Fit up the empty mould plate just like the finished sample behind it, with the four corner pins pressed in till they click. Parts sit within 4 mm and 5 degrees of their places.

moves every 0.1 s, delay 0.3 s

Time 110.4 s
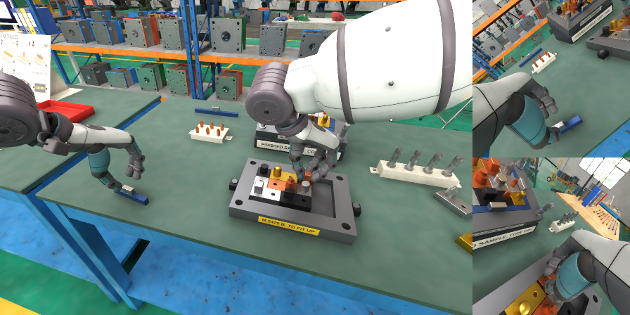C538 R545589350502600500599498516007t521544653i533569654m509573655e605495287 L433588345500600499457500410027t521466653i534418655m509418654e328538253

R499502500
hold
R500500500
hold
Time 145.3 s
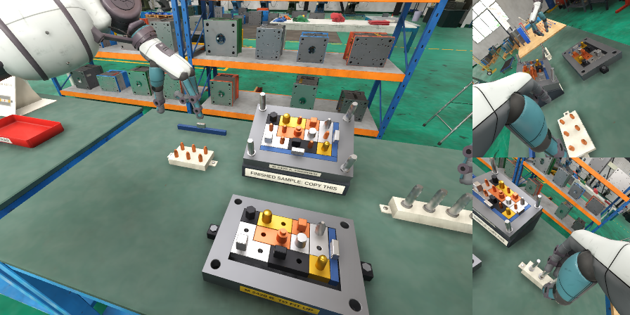C538 R604562312500600500511500599023t521537653i533579655m509580655e665525190 L462562385500600499403500525072t521505654i525376655m508446604e366530314

L501496506t500491501i500503501
L502492514t500489501i500506501
L505493527t500489500i500508500
L508497540t500489500i500509500e530495522
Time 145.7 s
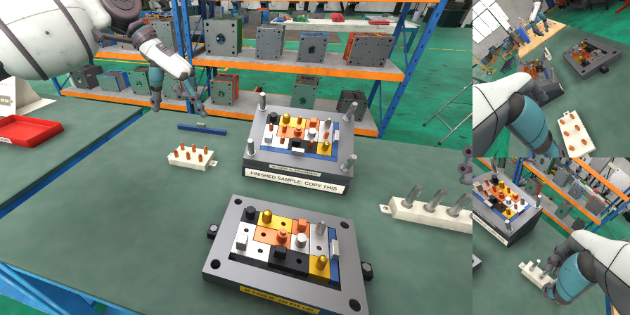C538 R604562312500600500511500599023t521537653i533579655m509580655e665525190 L462562385500600499403500525083t521513652i521372653m508446594e366530314

L509500548t500489500i500508499e537494525
L509502551t500489500i500508499e543495527
L509509550t500489500i500509500e546499527
L509517547t500488500i500510500e545502523
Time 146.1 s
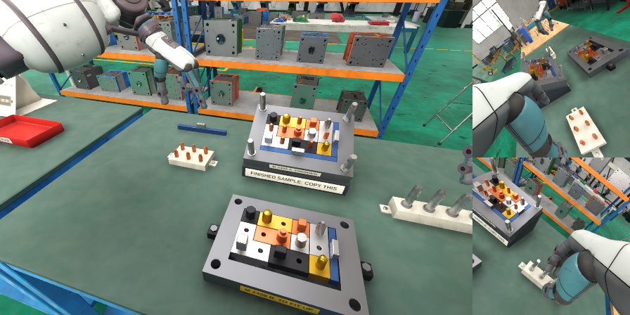C538 R604561312500600500511500599023t521537653i533579655m509580655e665525190 L464560396500600499403501525063t522498653i522383655m508445593e375529320

L507530539t500490500i500511500e538508518
L506539531t500491500i500511500e531512514
L503545521t500492500i500511500e520516509
L501544512t500501500i500502500e509518504
